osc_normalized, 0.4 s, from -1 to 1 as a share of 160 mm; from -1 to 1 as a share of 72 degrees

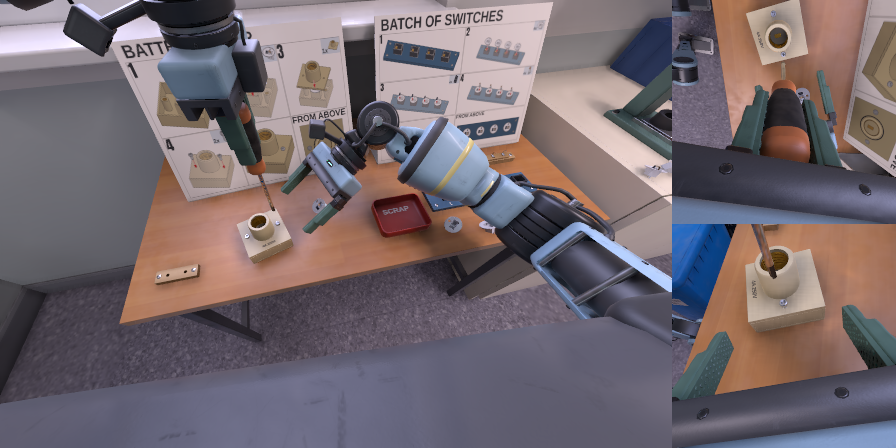R 507 31 62, -30 76 -58, 93 37 0, 101. L 491 76 225, 0 -1 -100, 100 -9 0, 29. Camera 224 -9 427, 54 -7 -84, -13 -99 0

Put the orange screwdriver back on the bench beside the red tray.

[0.046, -0.368, 0.357, -0.002, -0.001, -0.001, -0.66, 0.058, -0.065, 0.034, -0.100, -0.103, -0.249, 1.00]
